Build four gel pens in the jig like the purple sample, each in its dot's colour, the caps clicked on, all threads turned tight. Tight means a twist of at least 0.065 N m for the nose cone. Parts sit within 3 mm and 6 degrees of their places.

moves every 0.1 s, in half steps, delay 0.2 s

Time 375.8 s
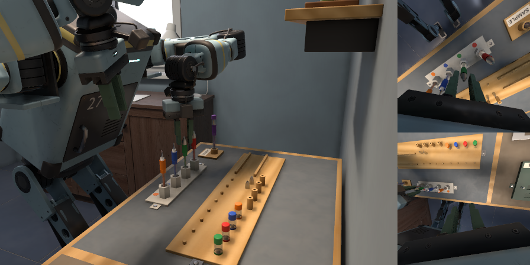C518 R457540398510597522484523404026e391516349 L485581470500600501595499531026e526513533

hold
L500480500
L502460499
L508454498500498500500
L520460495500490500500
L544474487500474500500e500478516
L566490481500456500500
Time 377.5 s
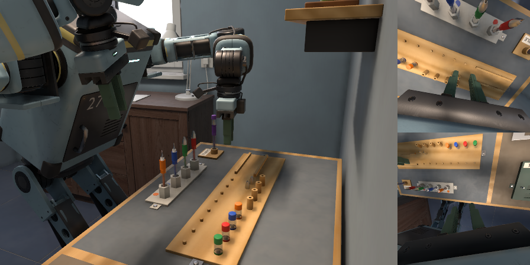C518 R457540398510597522484523404026e391516349 L518579460500600501520499598026e526512535

L548564487500454500500
L538568489500468500500
L522560494500484500500
L510540497
L503522501
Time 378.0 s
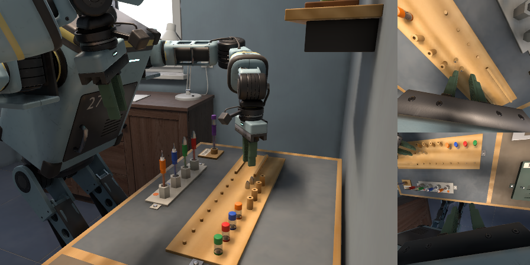C518 R457540398509597522484523404026e390516349 L532595456499600501472499596026e526521530

hold
hold
hold
L499510498
L499522498
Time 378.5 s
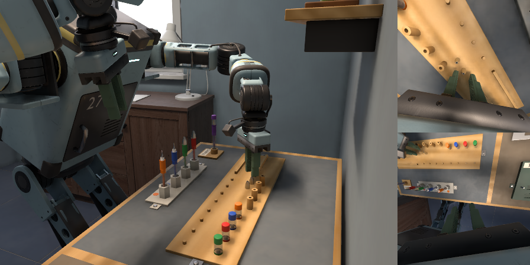C518 R457540398510597522484523404026e390516349 L533600455500600501471499596026e525525529

L500528500
L500526500499500498500
L500520500
L500514500
L500508500
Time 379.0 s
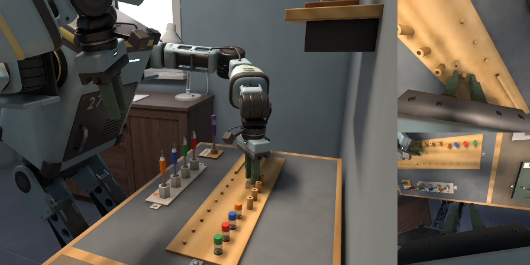C518 R457540398509597522484523404026e390516349 L533606455500600500471500596026e525528528

hold
hold
L500500500500500500474
hold
hold
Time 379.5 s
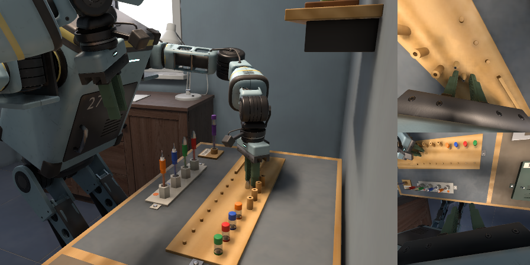C518 R457540398510597522484523404026e390516349 L533608455500600500471500596024e525529528

hold
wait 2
L499480498e502482499
L497458499500494500500
L488440500500478500500
L479432501500460500500
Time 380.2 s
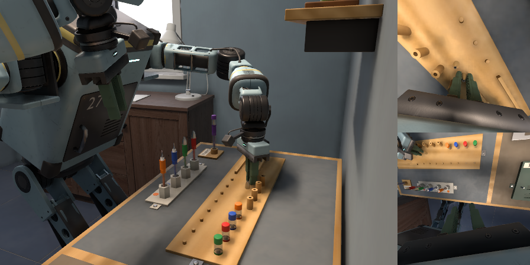C518 R457540398509597522484523404026e390516349 L533606455500600500471500596013e525527528

L471430499501448502500
L462438500501442502500e500458504
L456444501500438500500e500460504
L453452500500438500500e498466501
L449456501501438502500e497470499
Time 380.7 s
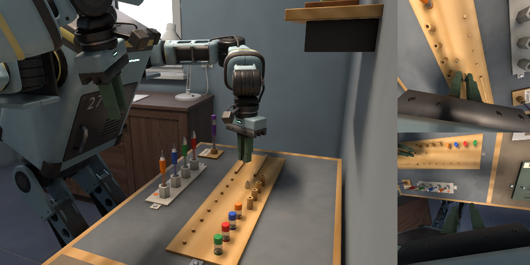C518 R457540398509597522484523404026e390516349 L526588455500600500437500578013e526517530

L443458499501436502500e496472493
L436464499501438502500e495472491
L431462498500444500500
L420464500500460500500
L411468500500474500500
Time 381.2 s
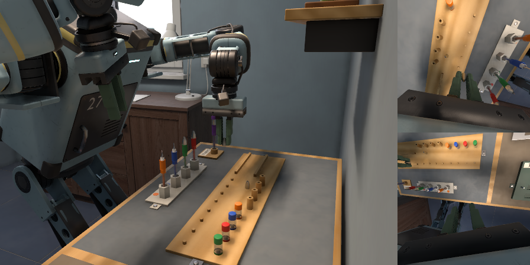C518 R457540398509597522484523404026e391516349 L511576455500600501404500529013e525508530

L406476499e487476471
L406486499501496502500e484480463
L417500499e483486461
L436516499e487498468
L463526501e496516479
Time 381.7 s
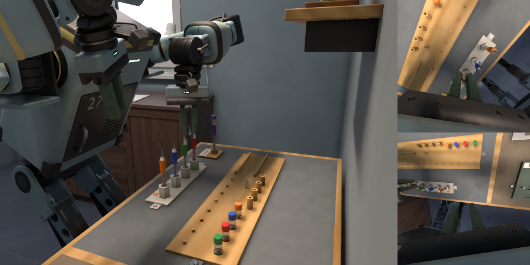C518 R457540398509597522484523404026e391516349 L487569455501600501400501507013e522501522

L488526500e500518493
L499518498e501506497
hold
hold
hold
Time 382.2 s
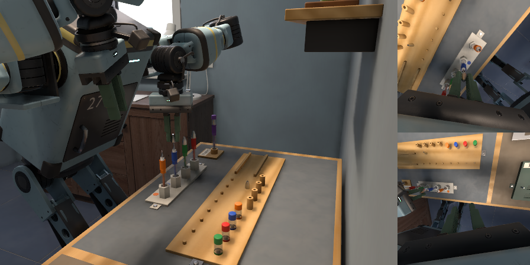C518 R457540398509597522484523404026e391516349 L478574455500600501400500507013e520503517

hold
L500504500
L500508500
L500510500
L501510502
L501510502
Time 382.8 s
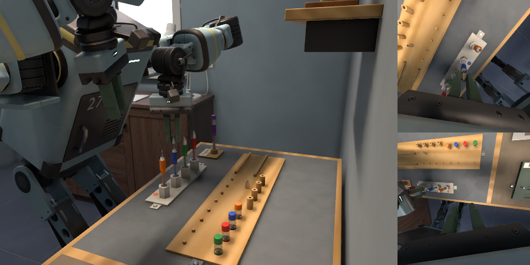C518 R457540398510597522484523404026e391516349 L478575455500600501400500507013e520504517

L500510500
L500510500
L500510500
L500510500
L500510500
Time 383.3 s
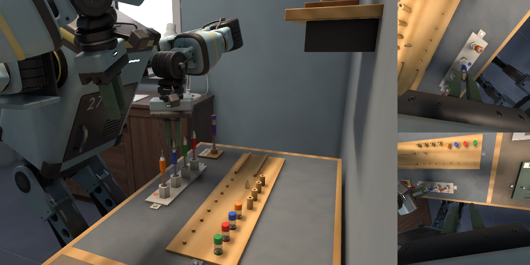C518 R457540398510597522484523404026e391516349 L478578455500600501400500507013e520505517

L500510500
L500508500
L500506500
L500502500
hold
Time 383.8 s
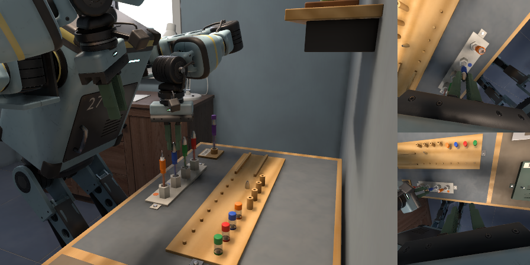C518 R457540398510597522484523404026e391516349 L478580455500600501400500507013e521507516

hold
L500502500500524500500
L500502500500552500500
L500502500500580500500e500502500
L500502500500602500500
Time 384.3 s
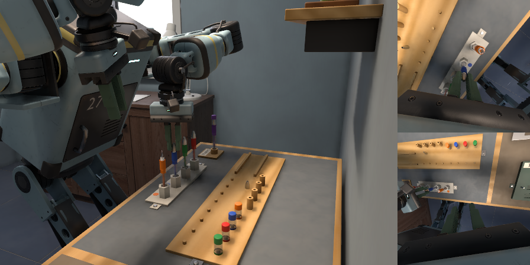C518 R457540398510597522484523404026e391516349 L478581455500600501401500514013e521507516

L500502500500612500500
L500502500500612500500e501508502
Re500500500 L500502500500612500500
L500502500501606502500
L500502500501580502500
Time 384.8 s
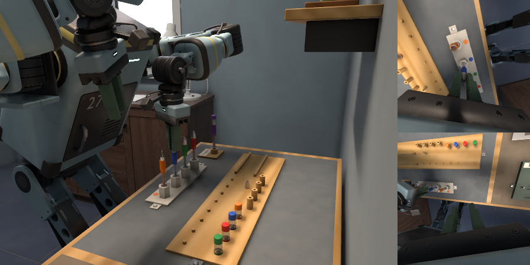C518 R457540398509597522484523404026e390516349 L478581455501600501452500588013e521509517

L500502500500554500500e500498500
L501502502500540500500
L500502500500538500500
L500502500500536500500
L500502500500542500500
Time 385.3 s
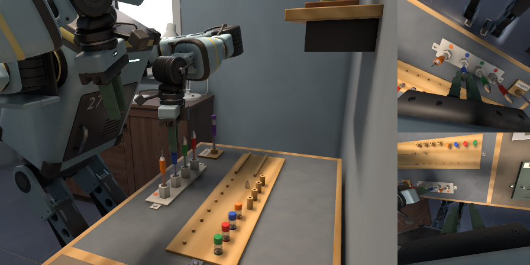C518 R457540398509597522484523404026e391516349 L478581455500600501519499598013e521510517

L500502500500568500500
L500502500500596500500e499498498
L500502500500610500500
L500502500500606500500
L500502500500580500500
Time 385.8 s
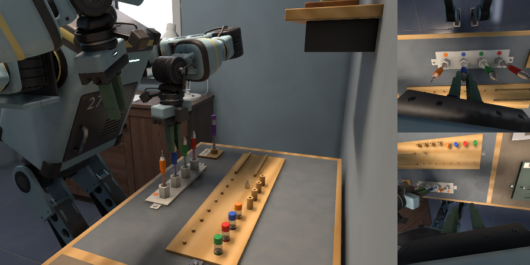C518 R457540398509597522484523404026e391516349 L478581455500600501571499571013e521511517

L500502500500554500500
L500502500500540500500
L500502500500536500500e500498500
L500502500500536500500
L500502500500538500500
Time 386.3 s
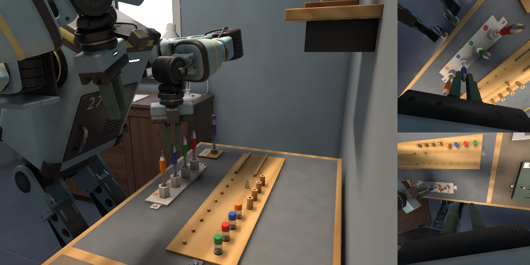C518 R457540398510597522484523404026e391516349 L478581455501600501600499509013e521512517

L500502500500544500500
L500502500500544500510
L500502500500508500508
L500500500500462500500e500496500
L500498500500424500500
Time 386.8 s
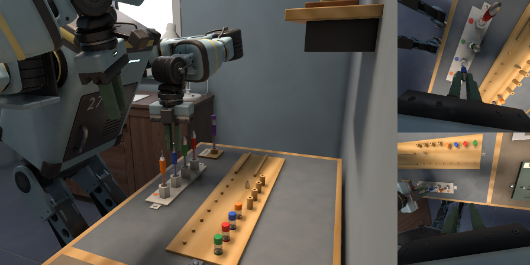C518 R457540398510597522484523404026e391516349 L478581455501600501595500470016e521513517

L501500502500398500500e498490501
L501500502500388500500
L500500500500386500500
L500502500500386500500e500494500
L502498499499386498500
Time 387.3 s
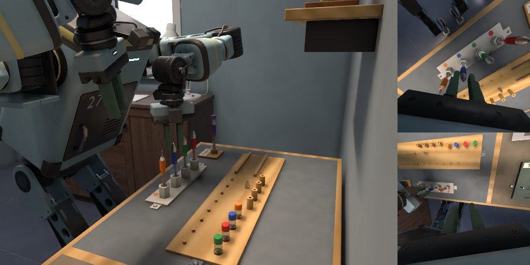C518 R457540398510597522484523404026e390515349 L478581455501600501591499541021e521511517

L500498500500388500500
L500500500500388500500e499496498
L500500500500386500500
L500498500500388500500e497488499
L500498500500386500500
